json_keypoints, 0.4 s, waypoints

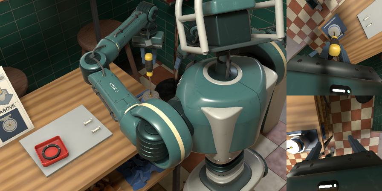R 447 -300 190, 28 3 -96, 8 -100 -1, 86. L 438 -94 315, -1 1 -100, 80 60 0, 29. Base. Camera -403 612 1172, 57 -45 -69, -66 -75 -5
{"right": {"points": [414.4, -303.7, 305.0, 443.1, -247.6, 189.9, 451.9, -353.0, 189.4]}, "left": {"points": [439.7, -95.6, 435.1, 457.4, -79.1, 315.0, 418.3, -108.8, 315.2]}, "base": [0.0, 0.0, 0.000]}

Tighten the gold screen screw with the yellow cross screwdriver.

{"right": {"points": [414.6, -303.7, 304.8, 443.2, -247.5, 189.7, 452.0, -353.0, 189.2]}, "left": {"points": [442.0, -92.2, 434.9, 438.9, -81.7, 315.0, 438.2, -102.0, 314.9]}, "base": [-0.1, 0.1, 0.000]}
